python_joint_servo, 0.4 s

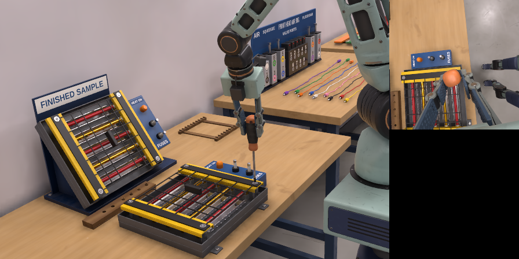R joints -42 13 -46 125 -13 41 87, 417 -86 242, 7 -31 -95, -98 -18 -2, 33. Torso joints 454. Base. Camera -240 946 714, 60 -72 -36, -79 -61 -8
arm.servo_j([-0.731, 0.231, -0.798, 2.182, -0.229, 0.718, 1.513])
arm.gripper.move(0.033)
torso.move(0.454)
base.move(0.000, 0.000, 0.000)

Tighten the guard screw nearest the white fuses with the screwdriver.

arm.servo_j([-0.721, 0.340, -0.819, 2.091, -0.107, 0.822, 1.721])
arm.gripper.move(0.000)
